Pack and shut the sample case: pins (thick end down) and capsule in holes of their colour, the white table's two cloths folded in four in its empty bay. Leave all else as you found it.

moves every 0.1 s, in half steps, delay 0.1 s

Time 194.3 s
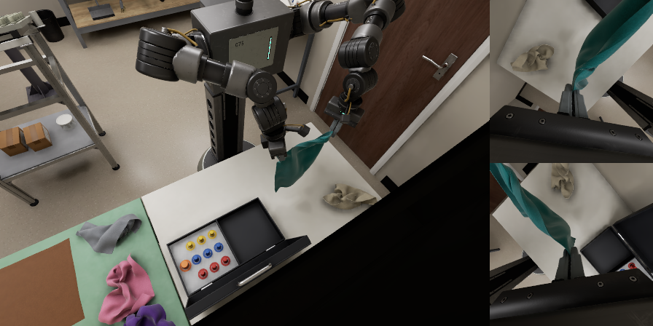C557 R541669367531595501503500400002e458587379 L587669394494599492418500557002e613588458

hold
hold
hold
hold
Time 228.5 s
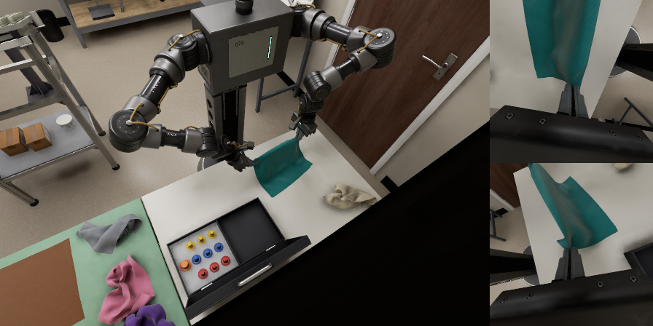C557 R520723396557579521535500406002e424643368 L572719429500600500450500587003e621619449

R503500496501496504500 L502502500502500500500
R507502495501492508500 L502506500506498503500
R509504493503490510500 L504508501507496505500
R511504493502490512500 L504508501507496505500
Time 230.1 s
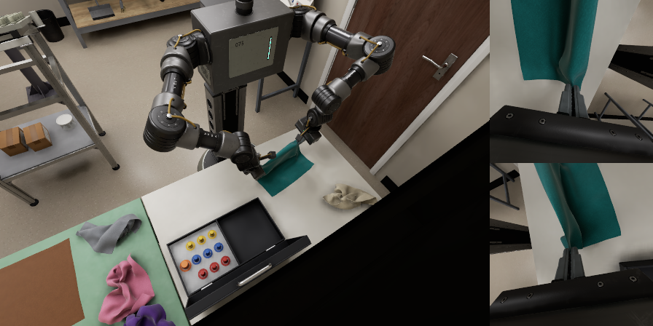C557 R526726389522590537555520419002e455633364 L575726428487597519445476580003e624627450

R509508491502490514500 L502508498509496505500
R509508493502490514500 L504510499507496507500
R509508493500490514500 L504512501507496507500e502506500
R509508493500490514500 L504512501507496505500e498510498
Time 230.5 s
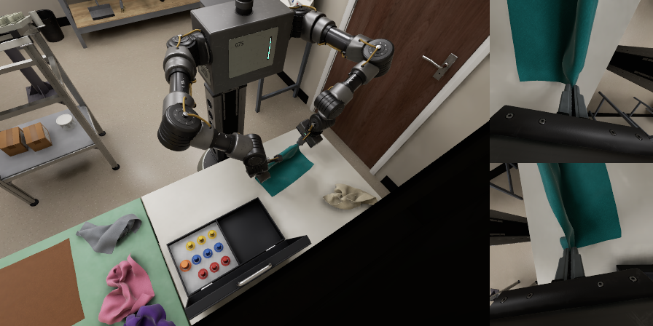C557 R528728388510591539558527423002e466632365 L575728428482595525444469577003e625630450

R509510491500490514500 L504512499507498505500e500512498
R507512491500490514500 L502512498507498505500e502516498
R507512491500490514500 L504512499505496505500e502512500
R509512491500492514500 L504512499505496505500
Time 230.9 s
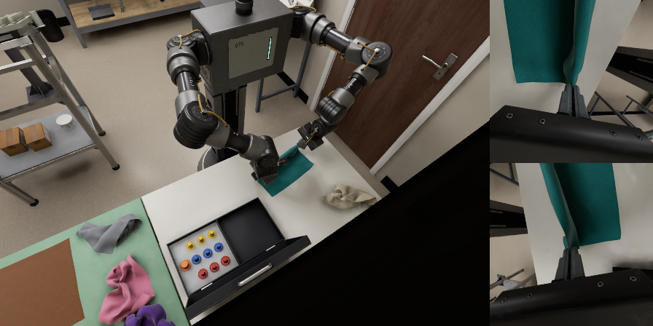C557 R530730386498592540560533427002e477632367 L576730428478593528443464574003e625632450

R509514493500492514500 L506516501505496505500
R509514493500490514500 L504516499507496505500
R509516493500490514500 L504516499507496505500
R509516491500492514500 L504516499505496505500
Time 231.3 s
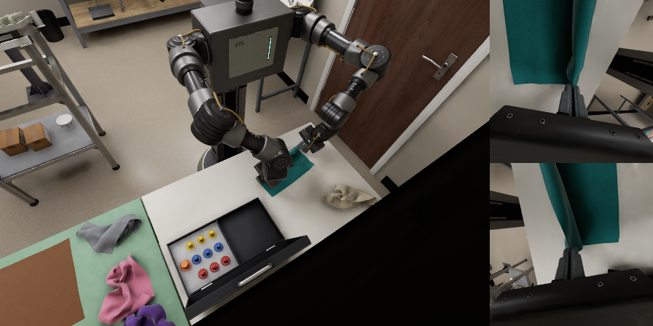C557 R532734384487591540561539431002e489633371 L577734427474591532443459571003e624635449

R509516493500492514500 L504516499505496505500
R507516493500492516500e562524533 L504514499505496505500
R509514493500492514500e558530532 L504514499505496505500
R507512495500494512500e551524529 L504512499
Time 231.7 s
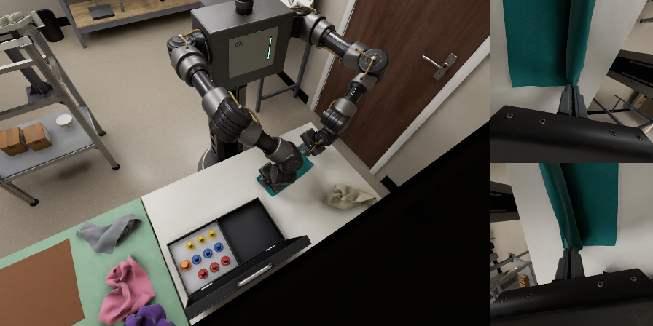C557 R533736383477589539560545434002e501637377 L578736427471589534442455568003e624639449

R504508497499496508500 L502510500504498503500
R502504498
hold
hold
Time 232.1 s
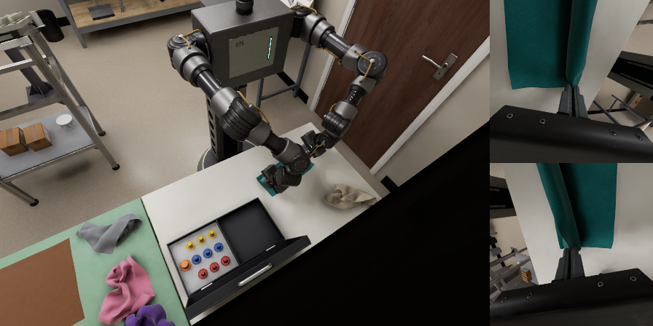C557 R534737382473588538560546435002e505639380 L578737427469588535442453567003e624640449

hold
hold
R498498500502502498500
R498496502501504496500 L500498500498500498500
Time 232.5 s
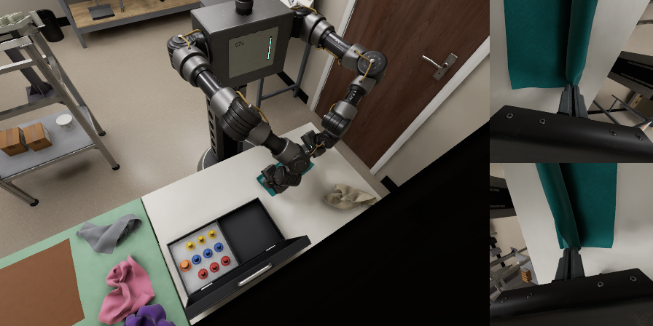C557 R534737382474588539559546434002e505639379 L578737427469589535442453567003e624640449

R496492503501508492500 L498494502497500496500
R495488507500510488500 L496492501495500495500
R493486507500512486500 L498490502493500495500
R495484507500514484500 L498492502491500493500
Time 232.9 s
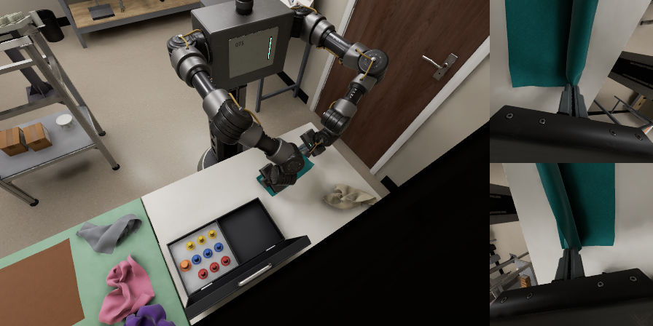C557 R533735384484590540558541430002e495637374 L578736427473591531441459569003e625638450

R495484507500516484500 L500490502491500493500
R495484507498516484500 L498490502493500493500
R493486507498514484500 L498490502493500493500
R495486507498514484500 L497492504493500493500
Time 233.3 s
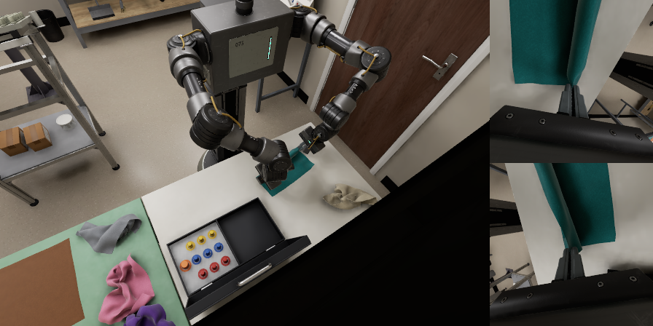C557 R532732385499592540555534424002e481636368 L577734427478594526439466571003e626636450

R495486507498516486500 L498492502493500493500
R495486507498516486500 L498492502493500495500
R493488507498516486500 L498492502493500495500
R493490507498516484500 L500492502493500495500
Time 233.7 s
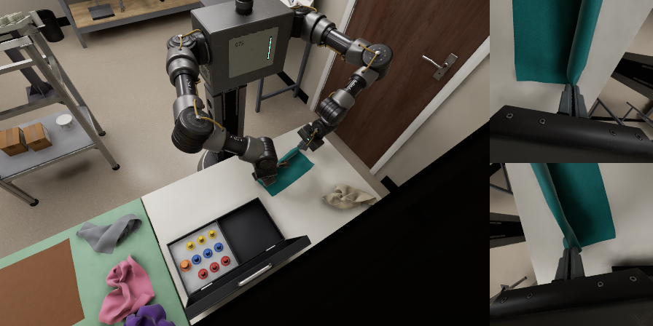C557 R531730386512592538549527417002e468637365 L577733428481596521438472573003e627634451

R495490507498516486500 L498492502493500493500
R495490507498516486500 L498492502493498493500
R495490509498516486500 L498492502493500493500
R493492509498516486500 L500492502493500495500
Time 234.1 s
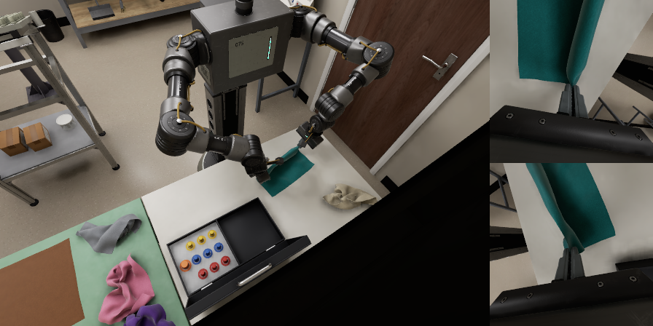C557 R530728388524591535543522413002e457639364 L577731428485597517436477574003e627632451

R493492509498516486500 L500492502493500495500
R495492509496516487500 L499492504495500493500
R495492509496516487500 L500494502495500493500
R495492509498516486500 L498494502495500493500
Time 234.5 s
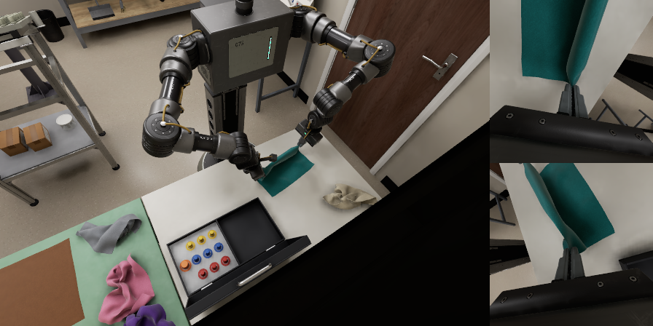C557 R529726390537588528534515407002e447641364 L577730428490599512436484575003e627630451

R493494507498518486500 L498494502493500495500
R493494509496518487500e459506505 L498492502493500495500
R493494509496516487500 L500494502495500495500
R493492509496516487500 L500494502495500495500
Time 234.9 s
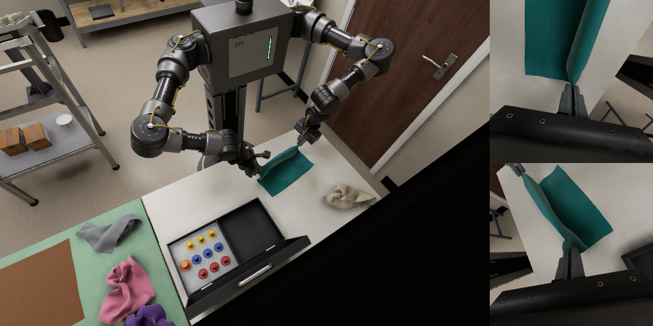C557 R528725391547586522525511404002e438643365 L576728429493599508435489575003e626629451

R493494507496518487500 L500494502495500495500
R493494509496518487500 L498494502495500495500
R491494509496518487500 L498494502497500496500e493486495
R491494509496518487500 L498494502497500496500
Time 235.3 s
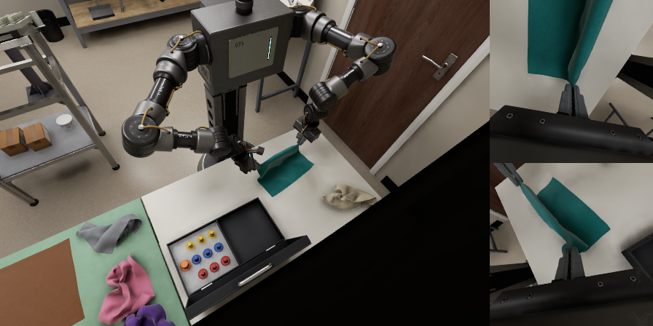C557 R526724393556582513514507401002e431646366 L576727429495600505435493576003e625627451

R493492507496516487500 L500494500495500495500
R493494507495516489500 L500496502495500495500
R493492507493516489500 L500496502495500495500
R493494507495516489500 L500496502
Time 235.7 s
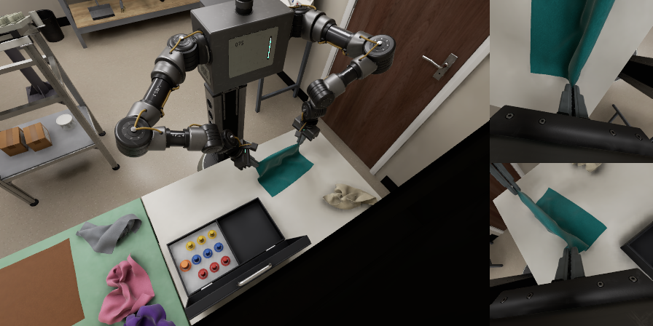C557 R525723394563577504503502400002e425650368 L576726429498600502435498576003e624626450

R493494505497514492500 L500496502496500497500
R496496501497510496500
R498498500 L502498500498500498500
hold
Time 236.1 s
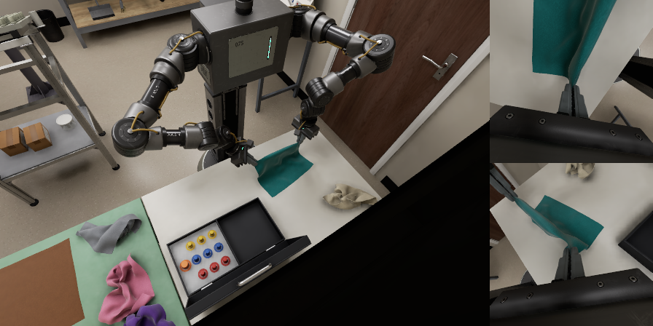C557 R524722395567575497496500400002e423652369 L575726429500600500435500576003e624625450

hold
hold
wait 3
R500500502502498500500 L500500502502500500500
R500500502502494502500 L497500506
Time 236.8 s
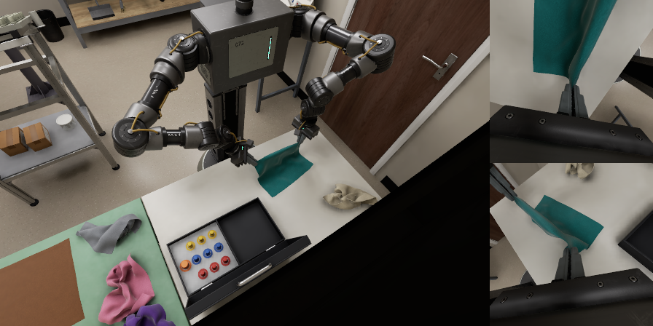C557 R524722395566575499497501400002e422652369 L576726429500600500435499576003e624625450

R497502504503490504500 L495500507504500503500
R495504505505488509500 L493502509505500505500
R495504507505486511500 L492502511507500507500
R495504507505484511500 L492502513507500507500
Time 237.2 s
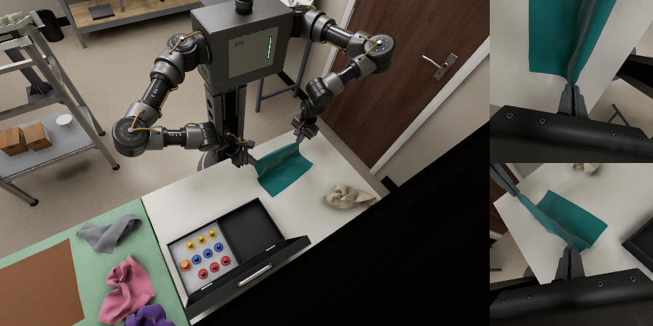C557 R523723396563578506505503400002e424650368 L574726431497600504435495576003e624626450

R495504507505484511500 L492502513505500505500
R495504507504484513500 L490500513505500505500
R495504507504482513500 L488500513507500505500
R495504507506482513500 L490500513507500507500
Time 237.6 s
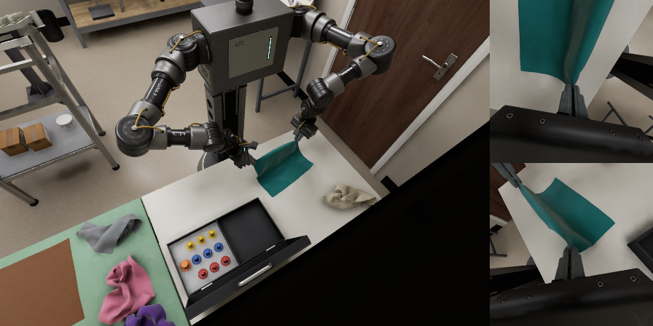C557 R522724398555582515516507402002e429647367 L572726433493599508435490576003e625627451

R495506507506484513500 L490502513507500507500
R495504509504484513500 L492502513507500507500
R495504509504482513500 L490502513507502505500
R493506509504482513500e533480492 L490500511507502505500
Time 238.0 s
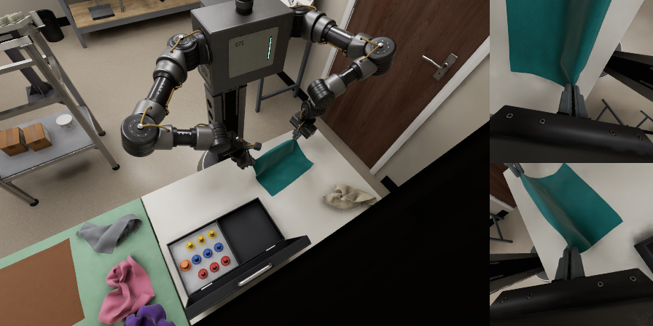C557 R521725399545586524526512404002e434644365 L571727436489599513436483575003e626629451

R493506507504484513500 L490500511507500507500
R493504505502484512500 L492500511507500507500
R495502505502484512500 L494500511505500505500
R495504507504482513500 L495502507504500503500
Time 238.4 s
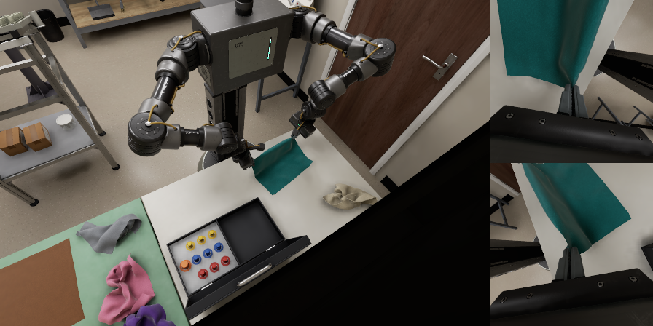C557 R520726400535589530536517408002e440641364 L569727438485597517437477575003e627630452

R495504507504482513500 L495502505504500503500
R493506505502484512500 L495502505504500503500
R495506505502484514500 L497500506503500504500
R493506505502484514500 L497500506503500504500
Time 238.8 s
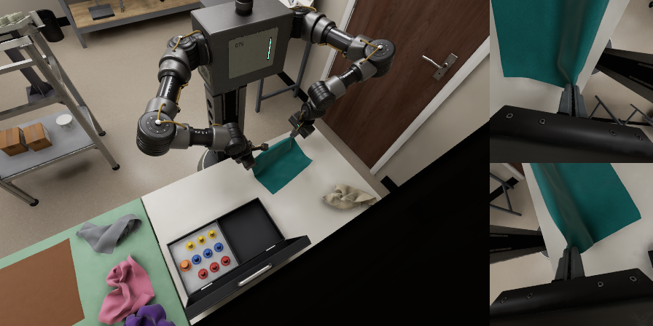C557 R519727402523591536544523413002e448639364 L568727439483597520438474574003e627631452

R495504505502484514500 L497502504504500503500e498498498
R495506505502484514500 L497504504504500503500
R496506503502484514500 L496502503504500503500
R496508501502486514500 L497504504503500504500
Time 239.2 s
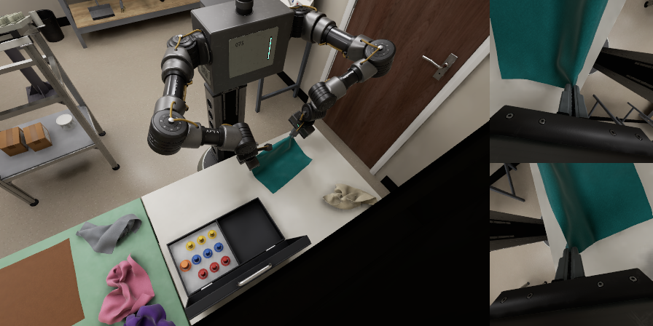C557 R517728403508592539552530420002e456637364 L567728440481596522438471573003e627631452

R496508501500486514500 L500504502505500505500
R498510502500486514500 L502508500505500505500
R500514498502486514500 L504512497505500505500
R505520493502486514500 L507518491507500505500
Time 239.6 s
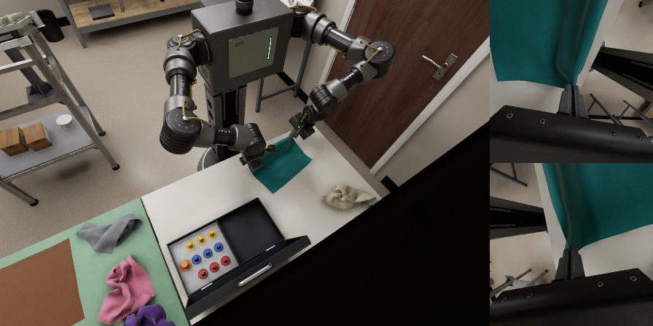C557 R517730402497592540555535424002e466636365 L568729440478594525439467572003e628633452

R510526489502488514500 L512526483509500507500
R514528486502490516500 L517532478509500507500
R514528484502492516500 L519534478509500509500
R514528484502492514500 L517532478509500507500
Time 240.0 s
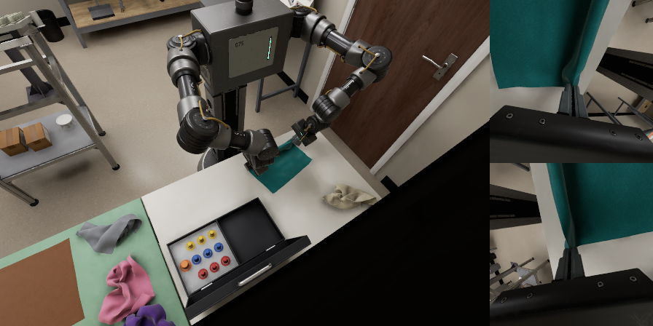C557 R519735400484590541556543429002e478639367 L571735436474591531441459570003e627638451

R512528485502492512500 L517530478509500507500
R510526487502492512500 L515530480509500507500
R507524491500494512500 L510526487507500507500
R502522498498494512500 L503524496505500505500
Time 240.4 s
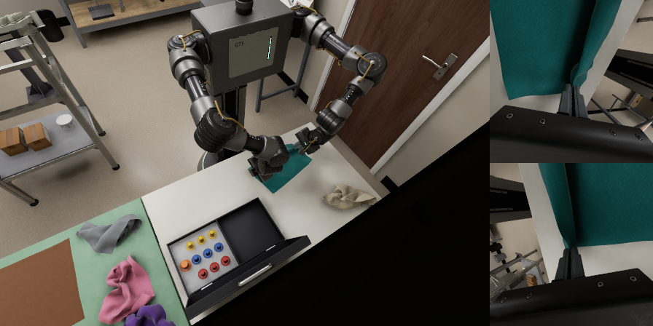C557 R522741397473587541556549433002e489642371 L574741432469587537444451567003e624643449

R493516509499496508500 L493516509504500503500
R485510520497498504500 L483510522
R479506523497500504500 L476506527
R476506527 L476506529e504504503
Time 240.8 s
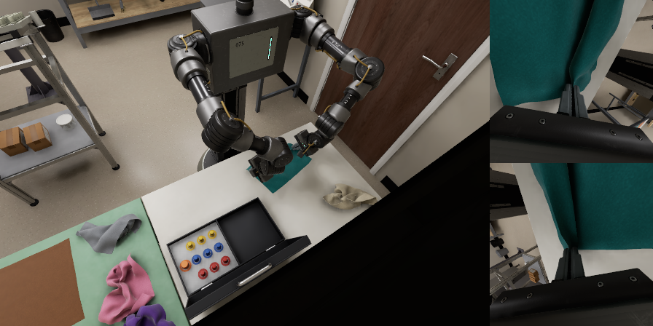C557 R519743400470587539555550433002e491644372 L571744435468587538444450566003e624646450

R478504527500500502500 L478504527
R478504527 L478502529
R478502527 L476502529
R478500525e487498494 L476502529
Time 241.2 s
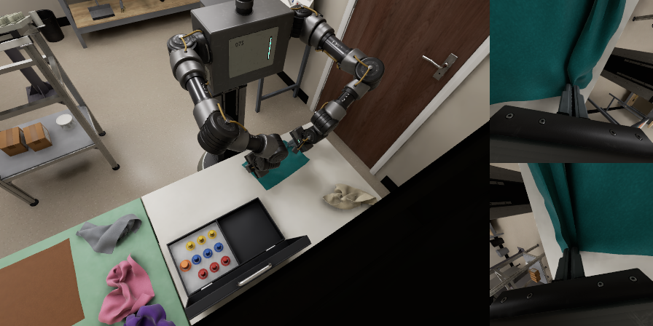C557 R514744406469587539555550433002e488646371 L566744442468587538444450567003e625647450

R479500523 L476500529
R481500522 L478500527
R483502520 L481500524
R486500516 L485500518
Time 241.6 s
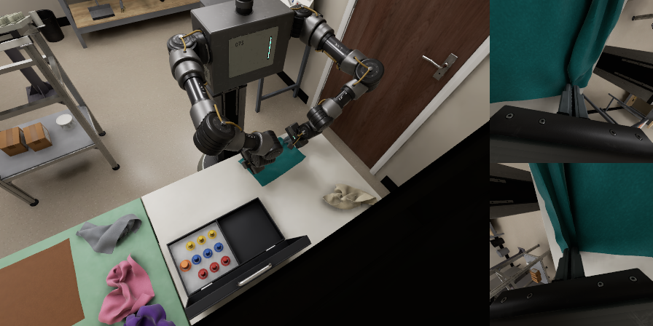C557 R511744410469587539555550433002e485646370 L562744446468587538444450567003e626649451

L490500511
hold
hold
hold
R500500502500500500514 L500500500500500500514
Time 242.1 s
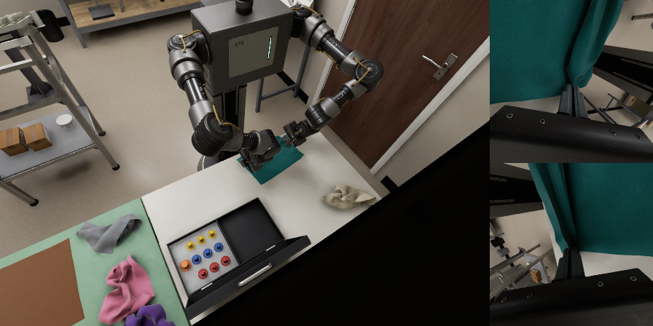C557 R510744411469587539554550433002e485646370 L561745447468587538444450566003e626650451

hold
hold
hold
hold
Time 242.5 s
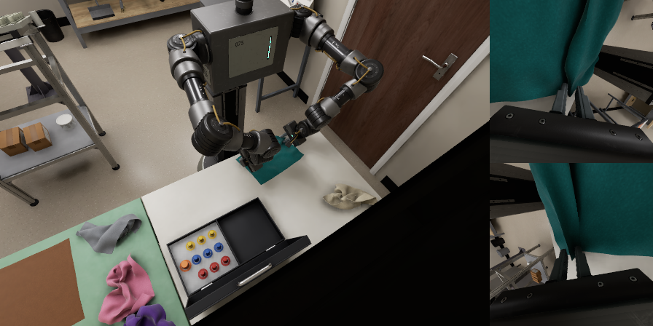C557 R510744411469587539555550433016e484646370 L561744448468587538444450567016e626650451

L502502500
R500502498
hold
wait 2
R500496498498500500500 L502496500498500498500
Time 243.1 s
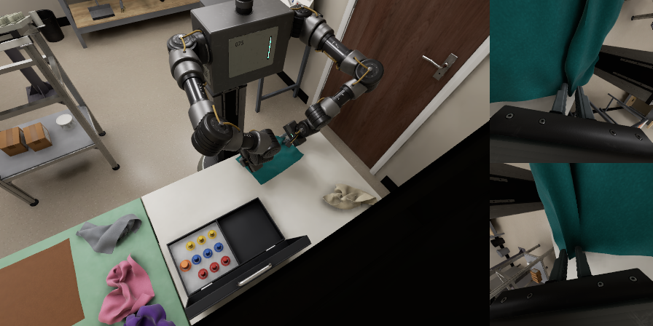C557 R510744411469587539555550433016e484646370 L561744448468587538444450567016e626650451

R503486496494500497503 L502486498496500497503
R505472495491500495500 L503472496493500495500
R507462493489500490509 L505460493489500490509
R509454491485500488500 L508452489485500488500
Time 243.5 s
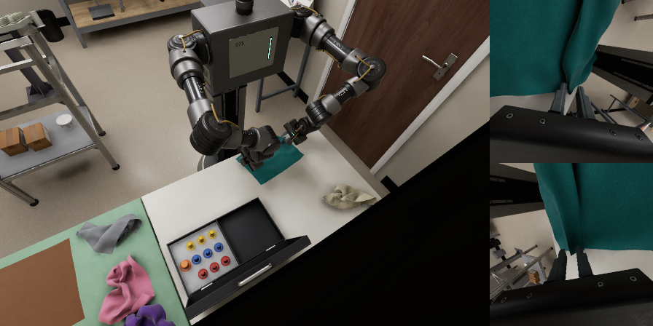C557 R511738410473590534557543430025e483642369 L562738447472590533442457569026e627645451

R514450486484500486508 L512450485484500486508
R519452480482500485500 L515450480482500483500e497442496
R521454479480500485509 L519452478480500483509e492440497
R523452477480500483500 L519452476480500483500e490438497
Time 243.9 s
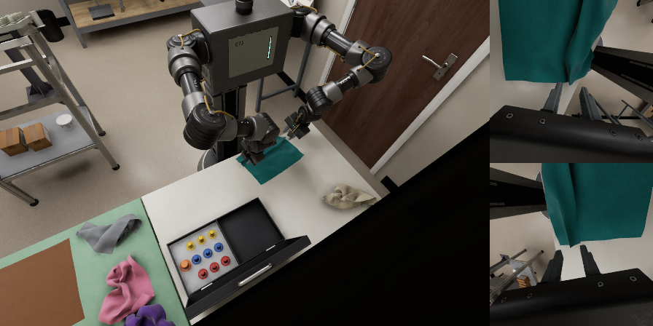C557 R514730406482596523560529426042e479633368 L565730443481596522438471573043e627634451

R526450475478500483508 L520450474478500483508
R528450475478500483500 L520450474478500481500
R525454477480500483505e497448508 L519454476480502483506
R523460481484500486500e495456505 L515462480484502486500
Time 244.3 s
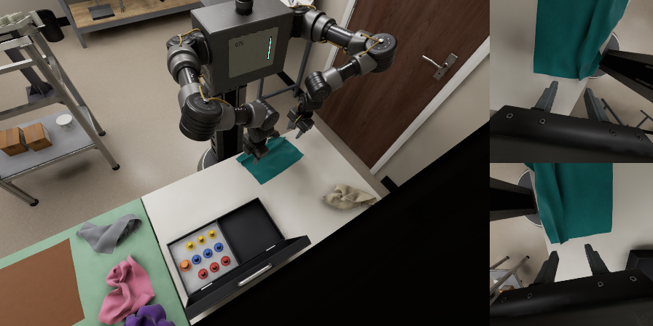C557 R520720402493599508562511423055e478623368 L569720438493599508436490576057e624622451

R518468484485500490500 L512468483487500488500
R512476487489500492500 L510478487491500491500
R507484491493500495500 L507486491495500495500
L503492496496500497500
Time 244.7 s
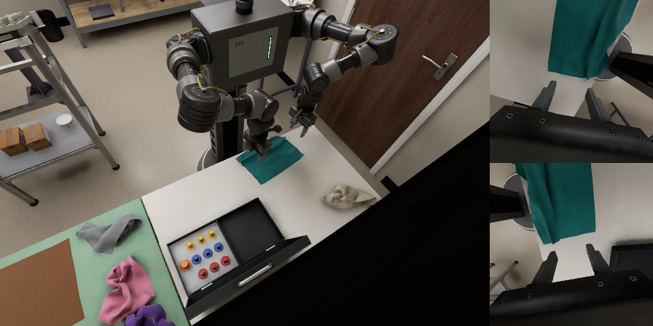C557 R522715399499600500563501422055e477617369 L571715435499600501436499577057e622617451

R502498498500500498503
L500500500
R500500500500500500500
hold
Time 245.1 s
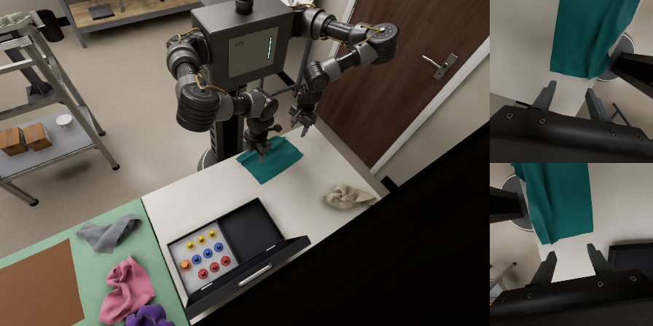C557 R523714399500600500563500422058e477617369 L571714435500600500436500577057e622616451

hold
hold
R502508500 L500508500
R504518499500500500494 L503518496500500500496
R509534495 L505534493500502500500
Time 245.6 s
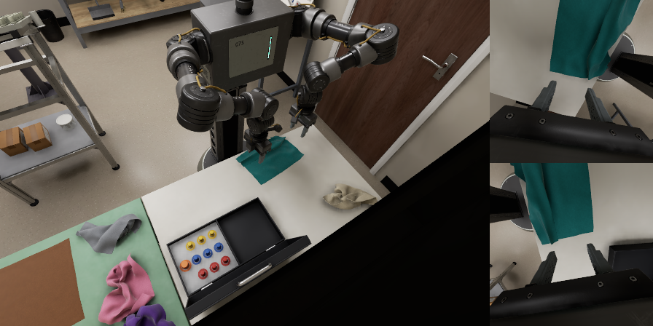C557 R523715399500600500563500422058e478619369 L571715435500600500436500577057e622618450

R513548494500502500489 L508548489500502500491
R519566490 L508564487500502500500
R521578491500502500494 L508576483500504500494
R522586489 L510584483e495566489
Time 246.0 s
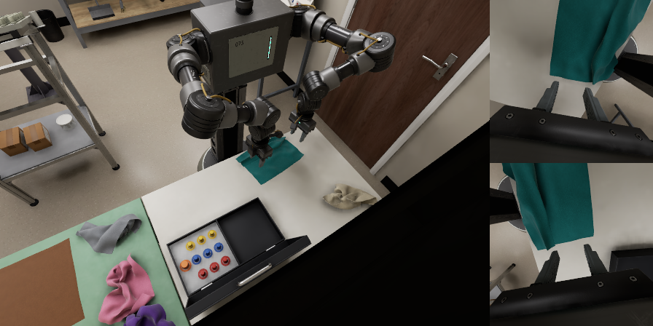C557 R526728397500600500562501422041e482629369 L572728432500600500438500578042e622628448

R522584489 L510584483500504500500e495560491
R515574492500502500500 L508576489e497556494
R508560497 L503560492
R504542499 L500542498
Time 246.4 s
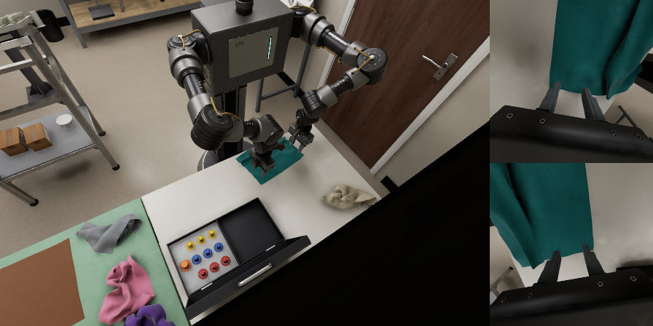C557 R529742395499600501561501421041e485641370 L574742430500600501439499579042e621640447

R500526500498500498500e504518503 L500526500
R498514502e506504503 L500514500
R500504500e500498500 L500506500498500500497
R500504500500500500497 L500504500500500500496
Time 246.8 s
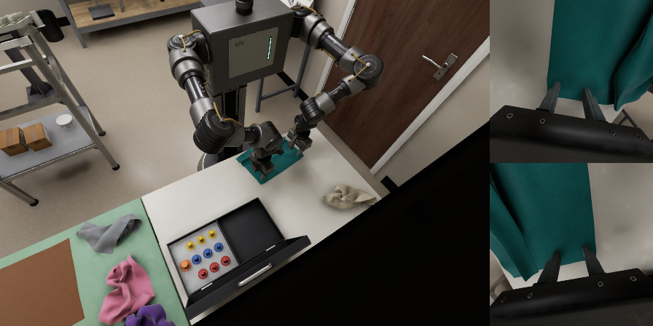C557 R530746395500600500561500421041e486643370 L574746429500600500439500579042e621643447

R500504498500500500496 L500504500500500500508
R500504500500500500508
hold
hold
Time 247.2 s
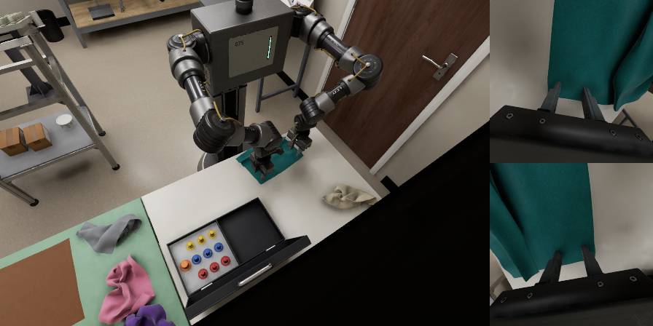C557 R530747395500600500561500421039e486643370 L574746430500600500439500579039e621642447

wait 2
R497504506500502500500 L499504504
R494504513 L497504510500502500500
R489504523502504500500 L494504515500504500500
R484504528502504500500 L491504521500506500500
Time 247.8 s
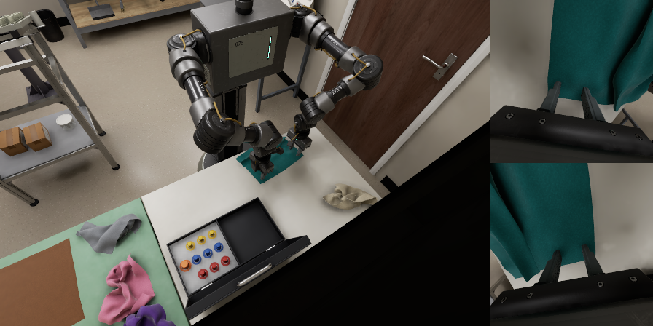C557 R529747397500600500560500420039e486643370 L573746431500600499440501580039e621643447

R484504532500506500500 L491504523502506500500
R483504534500506500500 L491504525502506500500
R483504534502506500500 L491504523500506500500
R484504532502506500500 L491504523
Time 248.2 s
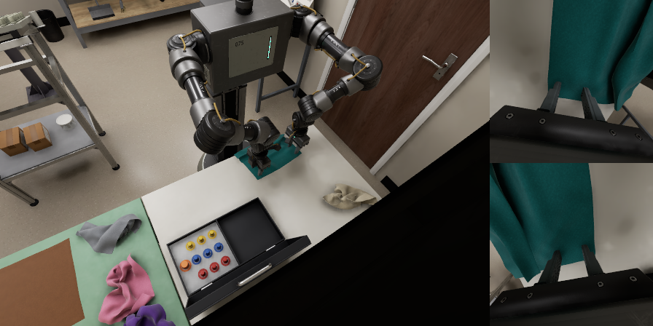C557 R526746404500600500557500418039e486645370 L571746435500600500443501582039e621643447

R484504532500506500500 L491504525500504500500
R484504532500506500500 L491504525502506500500
R484504532 L491504525502506500500
R484504532502506500500 L491504523500506500500
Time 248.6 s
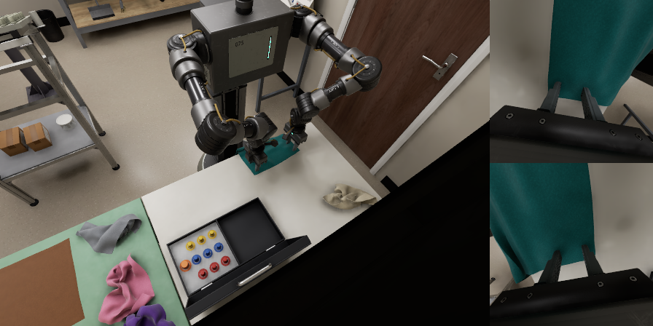C557 R523746409500600500554500416039e487646371 L570746439500600500446500584040e620644446

R484504532e513502506 L491504523500506500500
R484504532500506502500e517504506 L491504523500506500500
R486504526 L493504521
R489504521500504500500 L494504515502504500500
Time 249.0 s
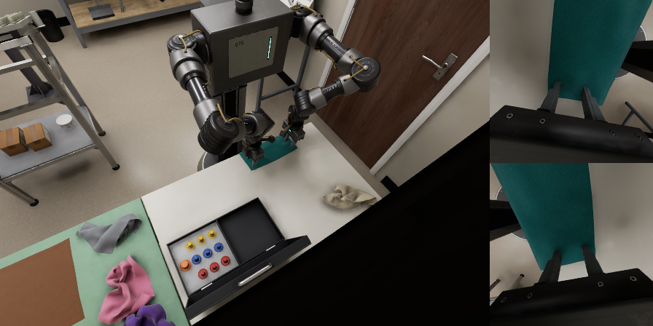C557 R520746415500600500551500414039e490647372 L568746443500600499449501586039e620645446

R492504511 L497504510
hold
hold
hold
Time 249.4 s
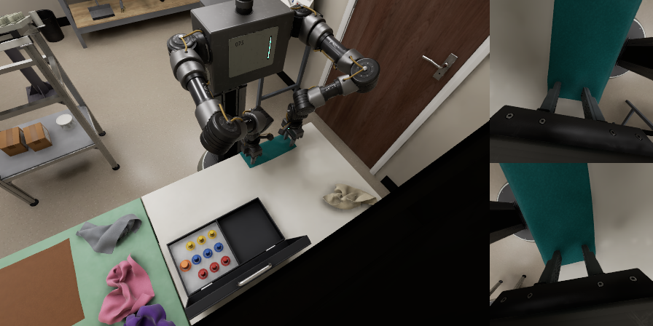C557 R519746417500600500550500413039e490647372 L567746444500600500451500587040e619645446

hold
hold
hold
R503504494 L505504495
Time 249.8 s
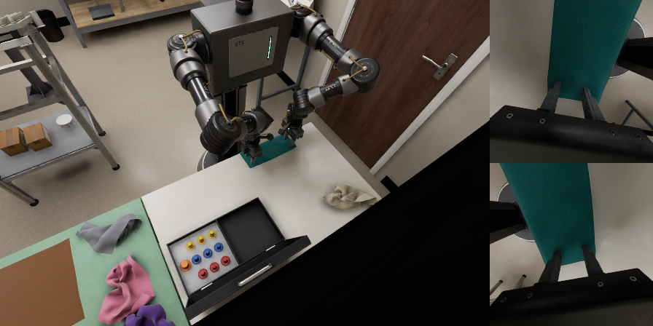C557 R519746417500600500550500413039e490647372 L567746444500600500451500587040e619645446

R508504485 L510504485
R516504472 L518504472
R521504460 L523504463
R524504455 L526504457e509488505
